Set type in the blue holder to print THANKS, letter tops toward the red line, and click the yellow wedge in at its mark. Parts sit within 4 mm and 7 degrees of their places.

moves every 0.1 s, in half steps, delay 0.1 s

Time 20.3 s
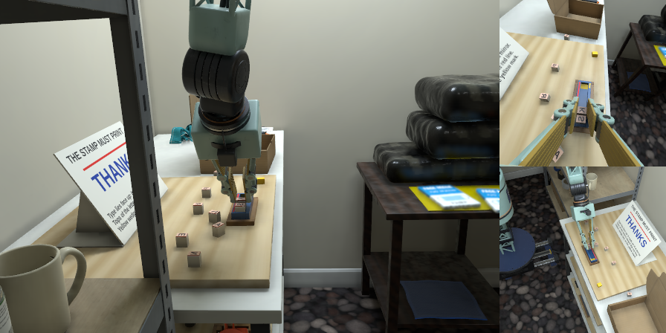C516 R487582474505580559600500492021e507401398

hold
hold
R500502500498500500510
R500502500498500500509
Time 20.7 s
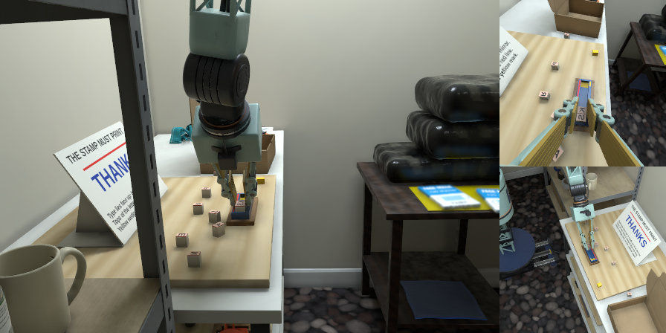C516 R487583473505580559600500492021e507402398

hold
hold
hold
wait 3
R500484500500500498500
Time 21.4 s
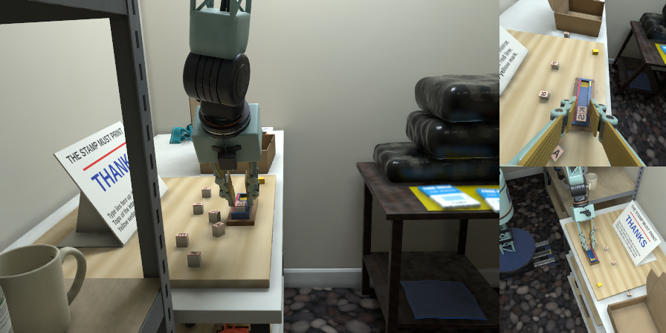C516 R487583473505581559600500492030e507402399

R500470498
R495468490496502492500
R491478479491504489500
R480484465487504487500
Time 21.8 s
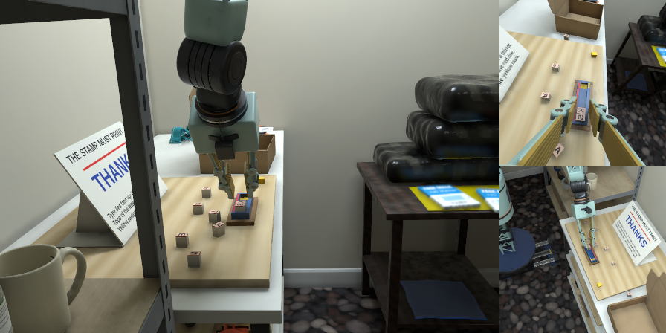C516 R487578472508582557600496492030e508398396

R477482451485502489500
R472486440481500491500
R470492430478500493500
R467494422476498496500
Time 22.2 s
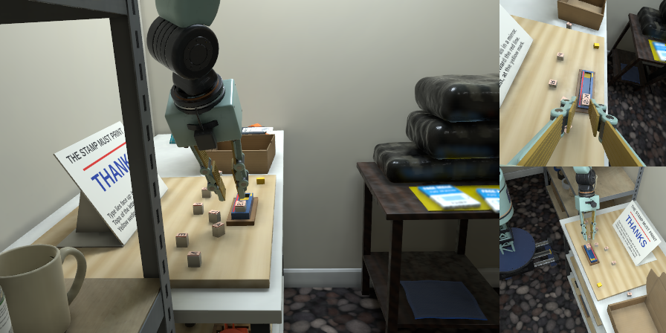C516 R482575461514587548599488492030e506395389

R467496418474496498500
R467498416474496500500
R467504418472496504500
R469508422470498506500
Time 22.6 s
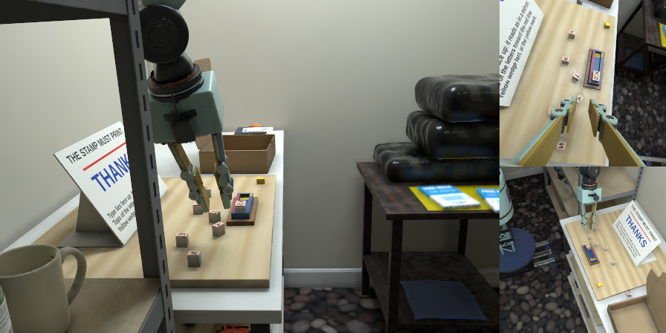C516 R475574444515593533599485497030e504391382

R473508428470498508500
R476512435471498510500
R480514443471500512500
R485518459471502516500
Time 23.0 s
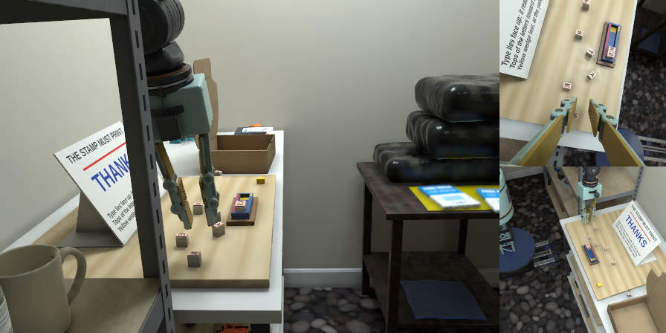C516 R469576429510598516599490501030e504389380

R490522473473504516500
R497526488481504513500
R500526496489504509500
R504518500
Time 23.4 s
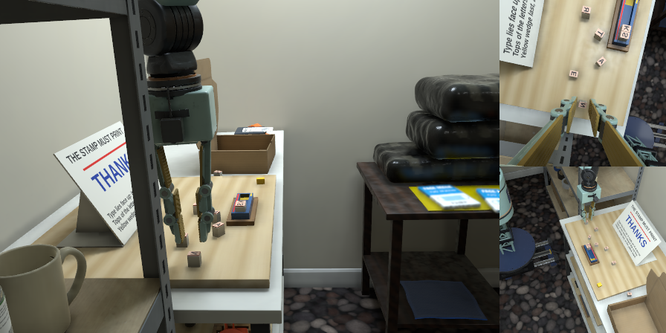C516 R467580424501600502600499499030e506391385

hold
hold
hold
hold
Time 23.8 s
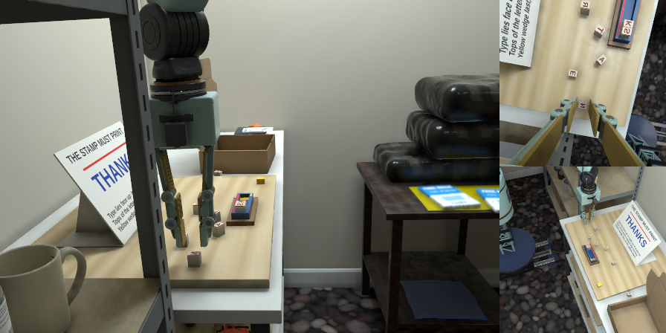C516 R467582424500600501600500498030e507392387

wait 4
R502508500500506500500
R504516502500512500500
R504520502500510500500
R502520500
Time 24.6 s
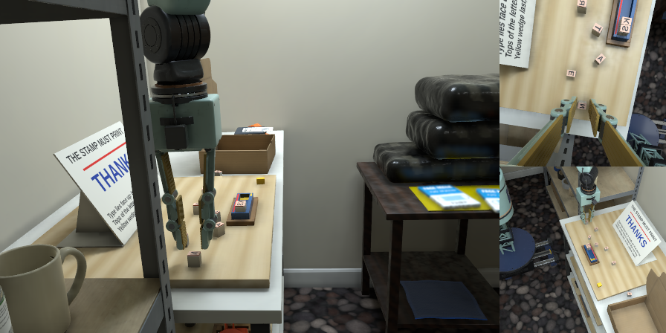C516 R468584425500600500600500494030e506393388

R500518500
R498518500
R500512500
R500506500
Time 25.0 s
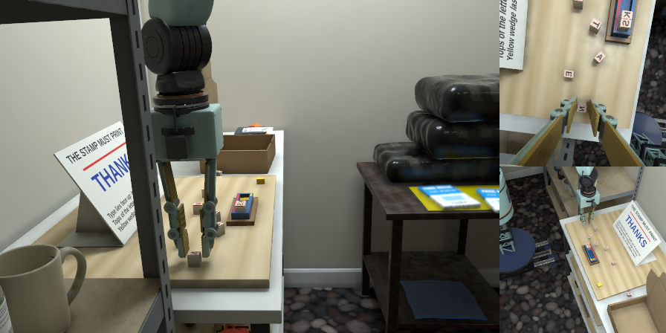C516 R468587425500600500600500492030e504396390

hold
R500500500500500500470
hold
hold
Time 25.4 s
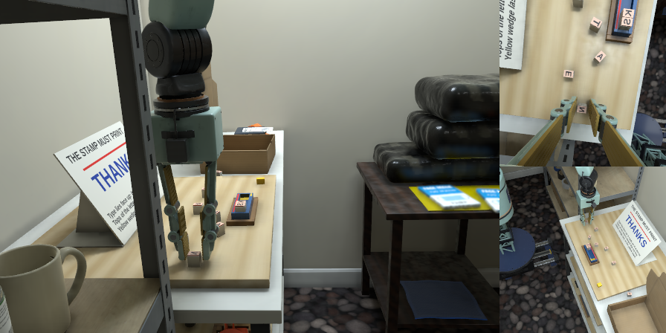C516 R468588425500600500600500492030e504397390

hold
hold
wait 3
R500482500
R502464504
